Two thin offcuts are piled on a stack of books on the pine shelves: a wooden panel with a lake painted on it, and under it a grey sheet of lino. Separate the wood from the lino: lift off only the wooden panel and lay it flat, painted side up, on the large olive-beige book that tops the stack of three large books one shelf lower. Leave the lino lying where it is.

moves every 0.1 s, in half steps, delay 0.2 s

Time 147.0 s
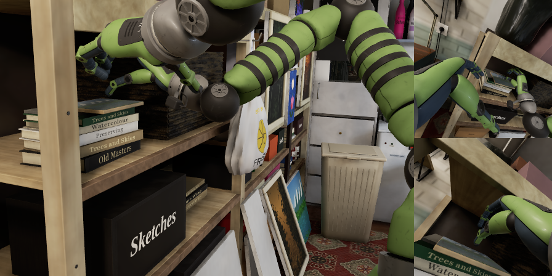C512 R451519467412529537473404512028t515519647i523562644m506562643e580482485 L480511397504551586598517486118t515527641i523390644m506390644e550458269

R564534475514500531500
R547538479514500531500
R532540484514500531500
R517542491512500530500
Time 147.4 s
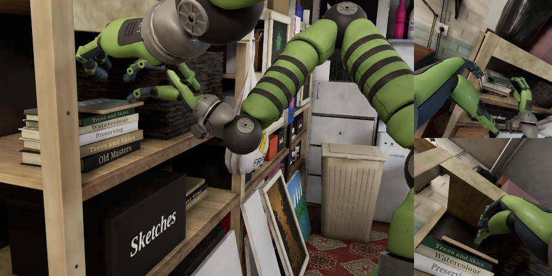C512 R463522462408510539490401504028t515519647i523562644m506562643e578487489 L480511397504551586598517486118t515527641i523390644m506390644e550458269

R506542497512500530500e439594536
R499540502510500527500e451594536
R495534501510500522500e464590534
R486524504507500516500e472570523
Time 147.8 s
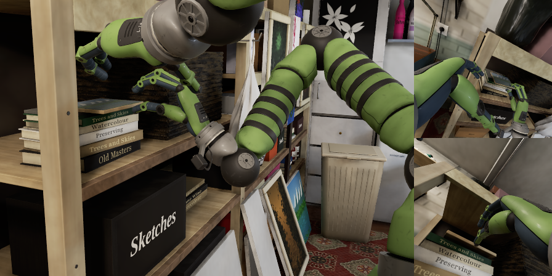C512 R466528461408491539508400496028t515519647i523562644m506562643e569499495 L480511397504551586598517486118t515527641i523390644m506390644e550458269

R480516507505500512500e480558518
R470508512502500508500e488550516
R465502516e498554520
R463498515502500504500e500550519
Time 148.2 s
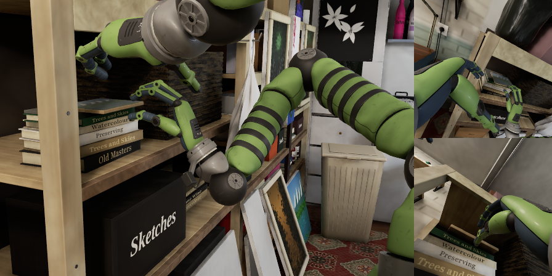C512 R464532462410481538517402493028t515519647i523562644m506562643e563512500 L480511397504551586598517486118t515527641i523390644m506390644e550457269

R469498514e501542514
R479498508e499526509
hold
hold
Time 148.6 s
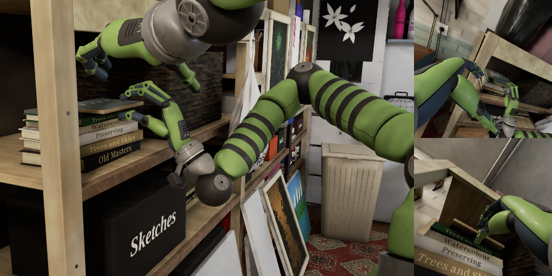C512 R458532464410479538519402492028t515519647i523562644m506562643e563520503 L480511397504551586598517486118t515527641i523390644m506390644e550458269

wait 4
R501500498
hold
hold
Rt500505500i500494500m500495500
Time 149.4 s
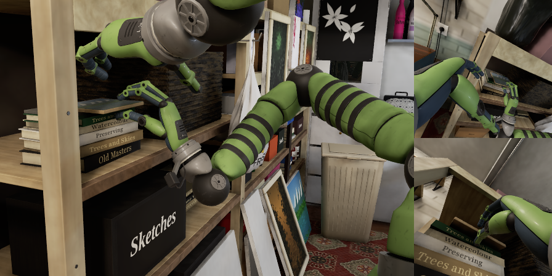C512 R457532465410479538519402492028t515519647i523562644m506562643e563522503 L480511397504551586598517486118t515527641i523390644m506390644e550458269

R501498498e502512504
Ri500494500m500495500e505518508
Rt500504499i500494499m500495500
Rt500504499i500494499m500495500
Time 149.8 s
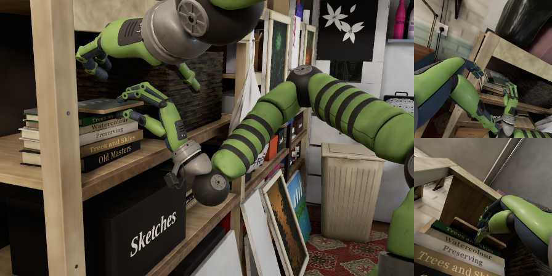C512 R457532465410479538519402492019t515523647i523557644m506558643e563522503 L480511397504551586598517486118t515527641i523390644m506390644e550458269

R501498498t499505500i500495500m500495500
Rt499499500i500496500m500495500
Ri500501500m500495500
Rm500495500
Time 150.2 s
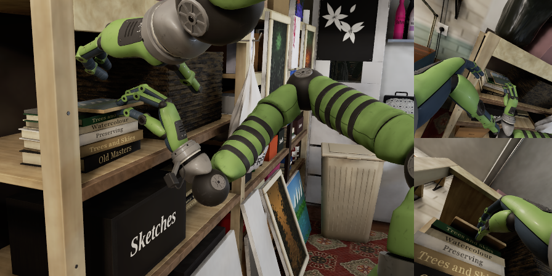C512 R457532465410479538519402492009t515527646i523551644m506552644e563524504 L480511397504551586598517486118t515527641i523390644m506390644e550457269

Rt500505500i499497499m500500499
Rt501512500i499492498m500498498
Rt501518499i498489496m500496497
Rt501518499i498489495m500495497
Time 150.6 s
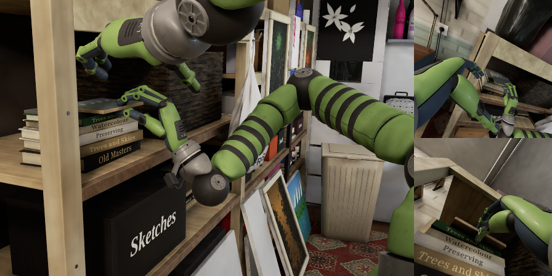C512 R457532465410479538519402492009t515527646i523550644m506550644e563524504 L480511397504551586598517486118t515527641i523390644m506390644e550457269

Rt501517499m500493497e504512505
R500498500i498488495
hold
hold
R501498498
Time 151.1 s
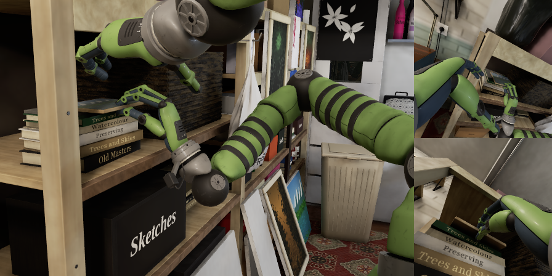C512 R457532465410479538520402492005t515530647i523550644m507550644e564526505 L480512397504551586598517486118t515527641i523390644m506390644e550458269

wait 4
R501496498
R501492498501500503500
R501488498503500506500
R501484498504500509500
R503482499506500510500e497508501
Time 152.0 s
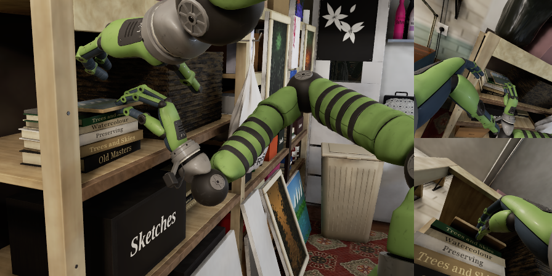C512 R456532465410478538520402492005t515530647i524549644m507550644e564526505 L480511397504551586598517486118t515527641i523390644m506390644e550458269

R504480498506500510500e503518506
R508476498506500510500t502516499m499494497e508524510
R512474495504500509500e508522507
R513476494502500508500e508514507
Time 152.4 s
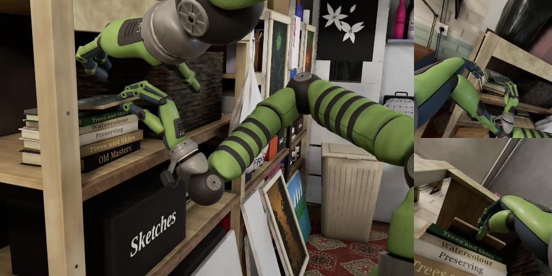C512 R457529465412472537526404489005t514529647i524549644m507550644e563527505 L480511397504551586598517486118t515527641i523390644m506390644e550458269

R510484494501500505500e503506502
Re500502500
hold
hold
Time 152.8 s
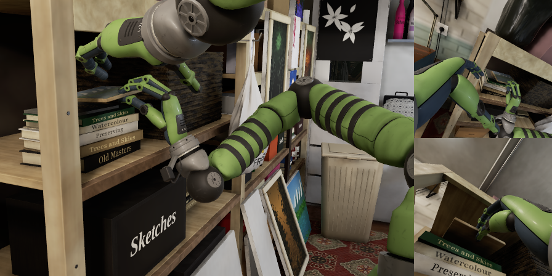C512 R458526464413468537530405488005t515529647i524549644m506550644e564530506 L480511397504551586598517486118t515527641i523390644m506390644e550458269

R523496493e514516508
R546496485502500501500t503517499e533528519
R575496479e549536524
R591498475e562544529
R602502481502502501500e568546526
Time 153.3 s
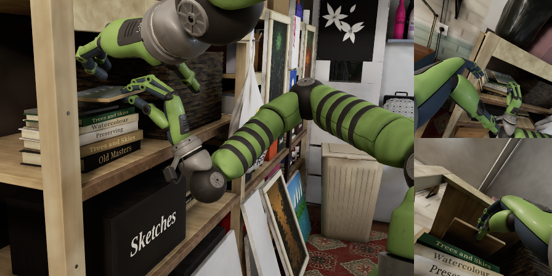C512 R461525463413468537530405487005t515529647i524549644m506550644e566531507 L480511397504551586598517486118t515527641i523390644m506390644e550458269

R605508492502504501500e581556529
R604520508502508501500e585556525
R604528524501508503500e602572523
R602544544501510503500e613566518
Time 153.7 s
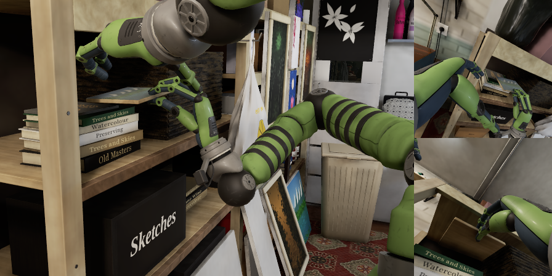C512 R477526460413468538529405487005t515529647i524549644m506550644e578538512 L480511397504551586598517486118t515527641i523390644m506390644e550458269

R597554560501510503500
R592566573502510501500e624530506
R585572580500510500500e636546497 Le497496501
R580580584500510500500e634554489
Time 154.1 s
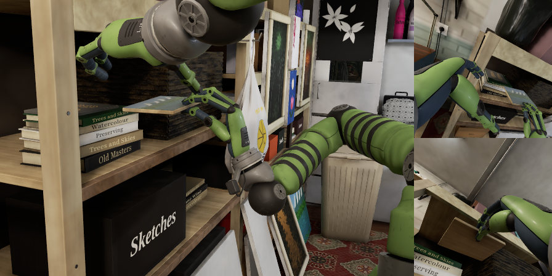C512 R493533467416467542529406485005t515529647i524549644m506550644e596549515 L480511397504551586598517486118t515527641i523390644m506390644e550458269

R575586586500510500500
R568594582500510500500
R560602579500508500500t504517499
R551608574499508502500e569558478
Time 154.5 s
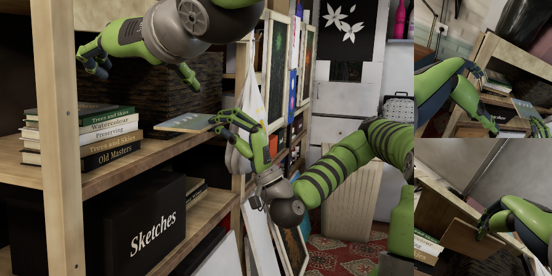C512 R507545481418467547528406483005t515529647i524549644m506550644e617556514 L480511397504551586598517486118t515527641i523390644m506390644e550457269

R545614573e568578471
R538618569500506500500e555582470
R537620568500506500500
R535620567500506500500e533572471
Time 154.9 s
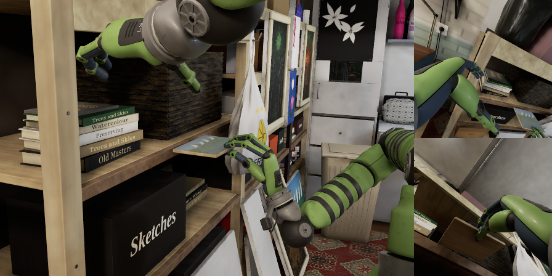C512 R517563494420467550528406482005t516529647i524549644m506550644e630564511 L480511397504551586598517486118t515527641i523390644m506390644e550457269

R534620569500508500500e536584463
R530616571500512500500e529584463
R528610575498516499500e511574469
R522600573498520499500e509576466
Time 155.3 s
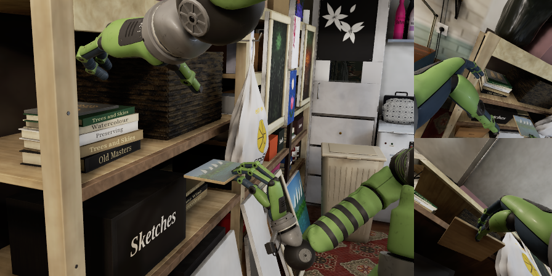C512 R523583506422467553528406481005t516529647i524549644m506550644e637577506 L480511397504551586598517486118t515527641i523390644m506390644e550457269

R517590573498522499500e510580459
R509572568499522497500e502572464
R498556566499520497500
R481538563499514497500
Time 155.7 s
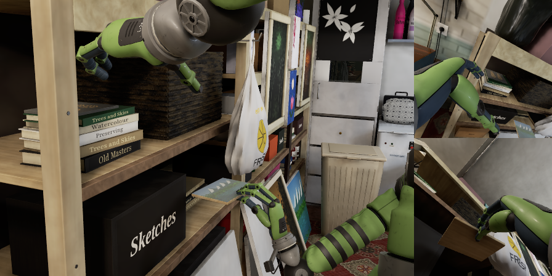C512 R527601518427467560525405479005t516529647i524549644m506550644e639590500 L480511397504551586598517486118t515527641i523390644m506390644e550458269

R464526565498510499500i496488494
R450512566497506498500
R441504565
R445498558
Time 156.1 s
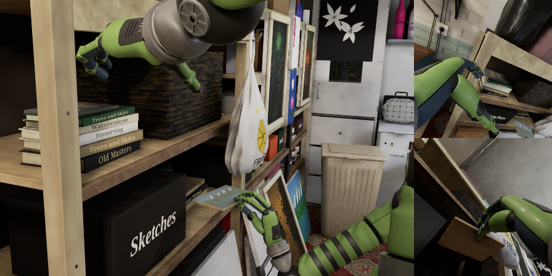C512 R525610530433468567522405477005t516529647i524549644m506550644e635597497 L480511397504551586598517486118t515527641i523390644m506390644e550458269

R454498547
R471498529
hold
hold
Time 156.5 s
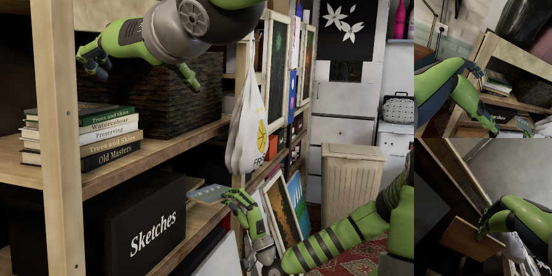C512 R516611540433470568521405478005t516529647i523549644m506550644e625598500 L480511398504551586598517486118t515527641i523390644m506390644e550458269

hold
hold
hold
R486494512498500496500
R468492530496500495500
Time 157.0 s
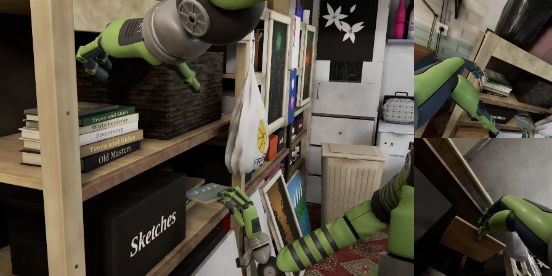C512 R514611542433470568521405478005t516529647i523549644m506550644e623598501 L480511398504551586598517486118t515527641i523390644m506390644e550458269

R448488553492498493500e465492512
R436486565491498492500
R428484576490498489500
R420484581490500489500t502517499
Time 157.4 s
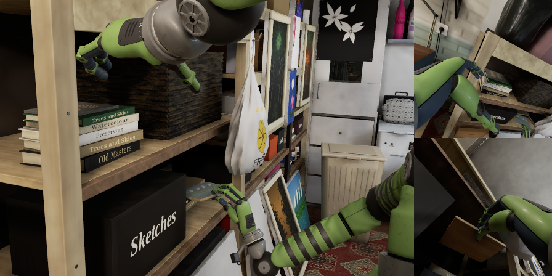C512 R509610548432474569518403481005t516529647i523549644m506550644e621597502 L480511398504551586598517486118t515527641i523390644m506390644e550458269

R418484584488500488500
R416486583488500488500
R420484581487500487500e433480512
R424484578485500486500e437480509
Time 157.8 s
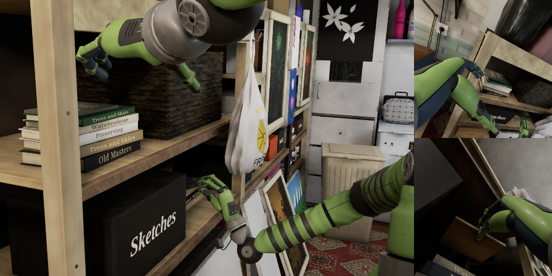C512 R495609561431482570512402487005t515529647i523549644m506550644e610594505 L480511398504551586598517486118t515527641i523390644m506390644e550458269

R430486572484500484500e444478509
R435488566482500483500
R444492555482500483500
R453496544484500484500
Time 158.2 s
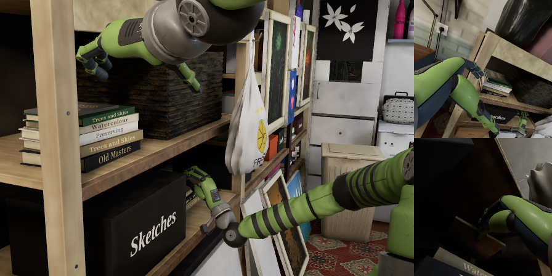C512 R483607575429494571504400495005t515529647i523549644m506550644e599591507 L480511398504551586598517486118t515527641i523390644m506390644e550458269

R465502533486500485500
R475508523488500486500
R485516514487500487500
R492520509487500487500
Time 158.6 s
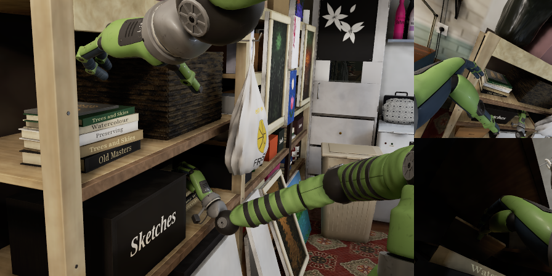C512 R475608582429507570495400505005t515529647i523549644m506550644e593587508 L480511398504551586598517486118t515527641i523390644m506390644e550458269

R494522506488500488500
R494522506488500488500
R495522504490500489500
R495518504490500489500
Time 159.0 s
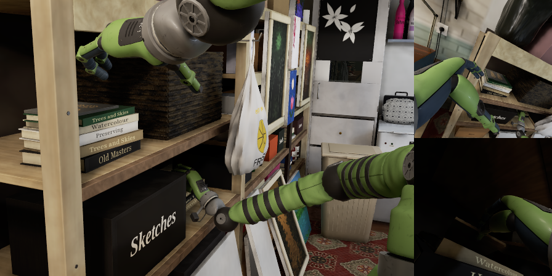C512 R473612584430517569488401512005t515529647i523549644m506550644e592585509 L480511397504551586598517486118t515527641i523390644m506390644e550458269

hold
hold
hold
hold
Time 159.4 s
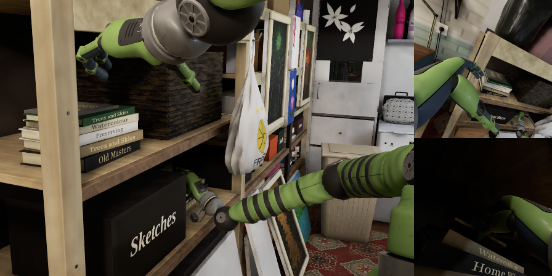C512 R472616585431523568483403516006t515528647i523549644m506550644e592584509 L480511398504551586598517486118t515527641i523390644m506390644e550458269

Rt501514499i499491496m500496498
Rt500505500i500497499m500498499
R500496500t500499500i500501500m500501500
Rt500499500i499501500m500501500
Rt500499500i499502500m500502500
Rt500498501i499502500m500502500
Rm500502500
Rt500499500i500501500
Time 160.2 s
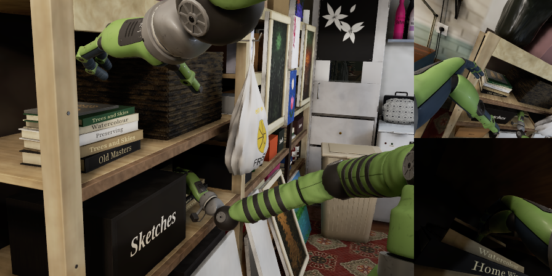C512 R472616585431524568483403517011t515525647i523551644m506552644e592584509 L480511398504551586598517486118t515527641i523390644m506390644e550458269

hold
hold
R499494497t501500500
hold
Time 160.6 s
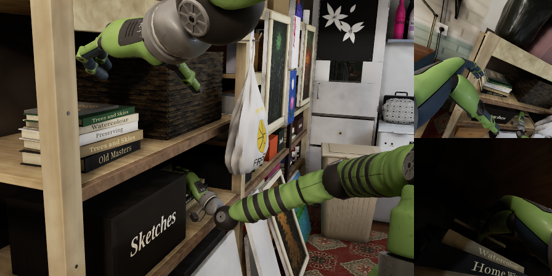C512 R472616585431524568483403517015t515523647i522553644m506554644e592584509 L480511398504551586598517486118t515527641i523390644m506390644e550458269

R502494497
R506496494t500501500
R511496490500502500500
R513496487
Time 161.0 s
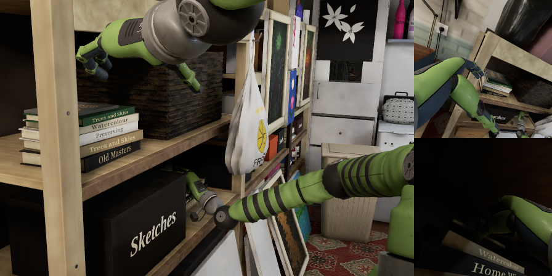C512 R472616585431524568483403517015t516523647i522553644m506554644e592584509 L480511398504551586598517486118t515527641i523390644m506390644e550458269

R517496482t500502500e525506501
R525494473502500501500e534506501
R536494463502500504500e549508499
R552492447506500506500i500503500m500503500e564506498
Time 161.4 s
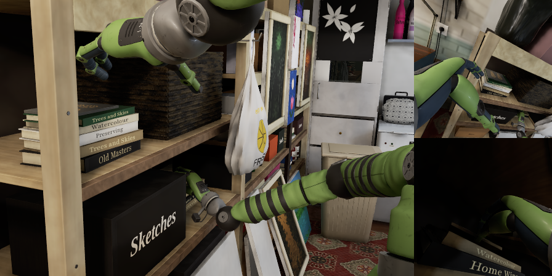C512 R474615583432524569483403517014t516524647i522553644m506554644e595584509 L480511398504551586598517486118t515527641i523390644m506390644e550458269

R565494434508500507500t499501500i501503500e575508495
R581496418511500509500e589512490
R592498408512500512500
R599500398512500514500
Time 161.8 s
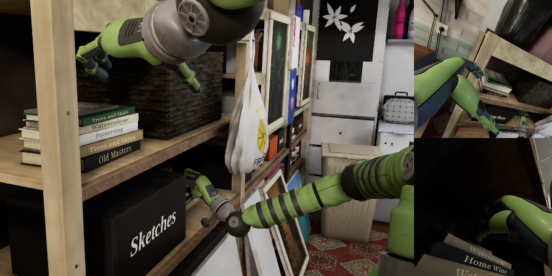C512 R483615575431520570486402514016t515525647i523555644m506556644e605585509 L480511398504551586598517486118t515527641i523390644m506390644e550458269

R602500398512498514500
R595500402513498513500e585518474
R586500414512498512500
R570500428510500511500
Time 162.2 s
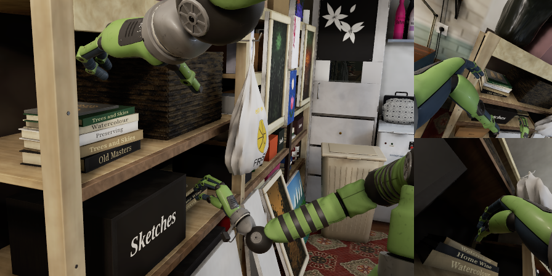C512 R499614559430511571493401508016t515525647i523556644m506557644e620587506 L480511398504551586598517486118t515527641i523390644m506390644e550458269

R556500445508500507500
R535498465
R517498482503500502500
hold
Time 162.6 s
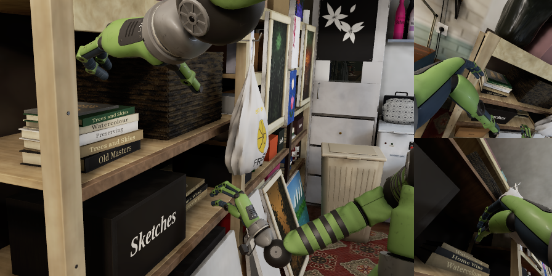C512 R510614547430503571498400503016t515525647i523556644m506557644e631590502 L480511398504551586598517486118t515527641i523390644m506390644e550457269

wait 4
R499496497
hold
hold
R498498499
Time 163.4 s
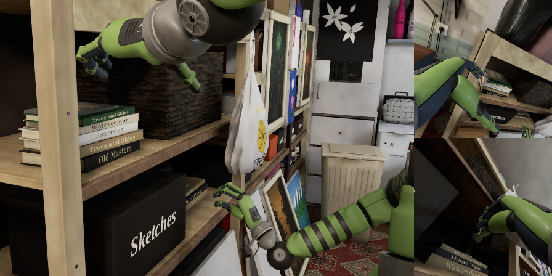C512 R511614546430502571498400502016t515525647i523556644m506557644e633590502 L480511398504551586598517486118t515527641i523390644m506390644e550457269

hold
hold
hold
hold
hold
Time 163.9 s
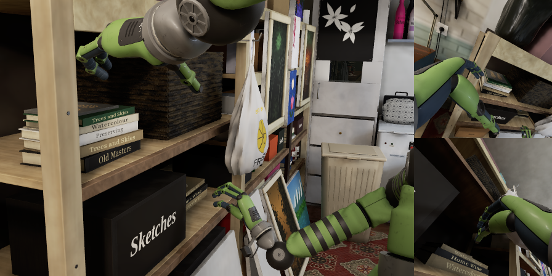C512 R511614546430502571498400502016t515525647i523556644m506557644e633590502 L480511397504551586598517486118t515527641i523390644m506390644e550457269

hold
hold
hold
hold
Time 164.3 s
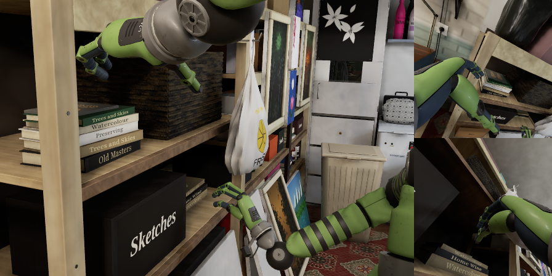C512 R511614546430502571498400502016t515525647i523556644m506557644e633590502 L480511397504551586598517486118t515527641i523390644m506390644e550457269

hold
hold
hold
hold
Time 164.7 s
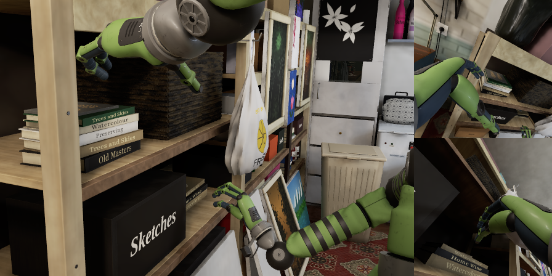C512 R511614546430502571498400502016t515525647i523556644m506557644e633590502 L480511397504551586598517486118t515527641i523390644m506390644e550457269

done
